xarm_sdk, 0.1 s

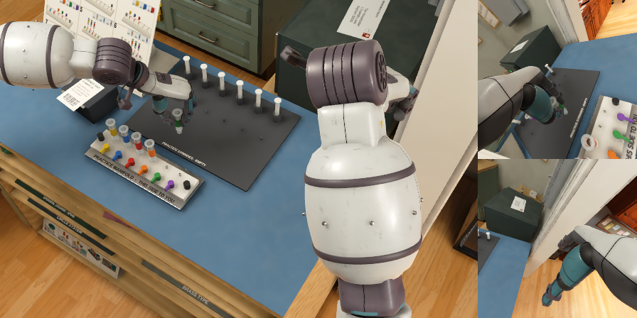R 792 -155 492, 0 0 -100, 100 0 0, 119, tips 21 -14 152, 30 130 154, 6 130 155. L 710 328 141, 1 1 -100, -93 38 -1, 6, tips 22 -43 153, 35 -70 155, 9 -70 154. Base. Camera 285 -440 1189, 36 44 -82, 76 -65 -2
right.set_servo_cartesian([792.1, -154.8, 491.8, 179.9, 0.1, 90.0])
right.set_gripper_position(850)
right.move_thumb(21.3, -13.6, 151.9)
right.move_index(30.0, 129.6, 153.6)
right.move_middle(5.7, 130.3, 154.5)
left.set_servo_cartesian([709.5, 327.9, 141.3, -179.6, 0.5, -112.0])
left.set_gripper_position(41)
left.move_thumb(21.6, -43.5, 152.9)
left.move_index(34.6, -69.5, 155.2)
left.move_middle(9.1, -69.7, 154.3)
base.move(0.0, 0.0, 0.0)

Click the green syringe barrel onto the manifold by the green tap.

right.set_servo_cartesian([791.9, -154.9, 492.0, 179.8, 0.1, 90.0])
right.move_thumb(21.2, -13.5, 151.9)
right.move_index(30.0, 129.5, 153.6)
right.move_middle(5.7, 130.2, 154.5)
left.set_servo_cartesian([661.7, 305.6, 139.0, -180.0, 0.1, -112.2])
left.set_gripper_position(0)
left.move_thumb(24.0, -61.7, 146.8)
left.move_index(32.1, -58.1, 151.0)
left.move_middle(8.1, -61.3, 150.6)
base.move(0.1, 0.0, 0.0)
